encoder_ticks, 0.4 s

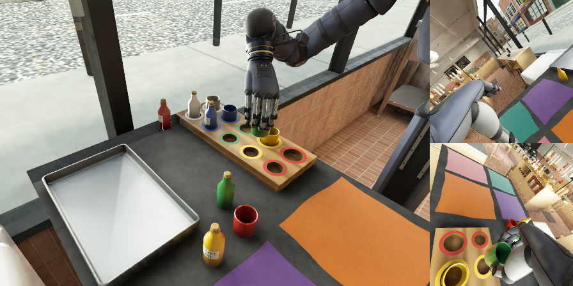R joints 14 40 -1 109 67 -86 -32, 480 -286 137, 0 1 -100, 62 78 1, 41, tips 15 19 124, 21 75 125, 4 76 125, -13 69 122, -28 72 109. L joints 28 16 -3 137 22 -100 11, 509 190 322, 41 -9 -91, -89 19 -42, 96, tips 15 12 123, 21 -106 124, 4 -106 125, -13 -107 122, -28 -104 102. Torso joints 789. Base. Camera 948 45 479, -55 -58 -60, -75 66 4
2208,2505,2037,3293,2810,1064,1684,41,15,19,124,21,75,125,4,76,125,-13,69,122,-28,72,109,2372,2229,2010,3611,2303,914,2168,96,15,12,123,21,-106,124,4,-106,125,-13,-107,122,-28,-104,102,789,0,0,2048

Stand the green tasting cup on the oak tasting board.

2071,2522,2148,3385,2746,1103,1817,27,16,31,122,21,68,124,4,72,124,-13,69,122,-28,72,109,2372,2230,2010,3611,2302,914,2168,96,15,12,123,21,-106,124,4,-106,125,-13,-107,122,-28,-104,102,789,0,0,2048
